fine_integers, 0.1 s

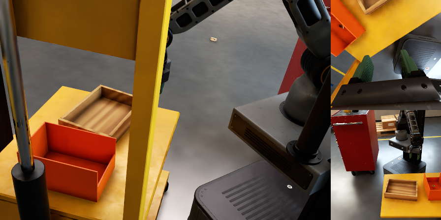R 326 407 251, 5 2 -100, 33 -94 -1, 61. Camera -367 872 757, 66 -51 -56, -54 -83 12
32604,40699,25088,-30811,-5282,-811,6100

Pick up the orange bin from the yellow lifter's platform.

33639,45277,22671,-30244,-7250,-1340,6100
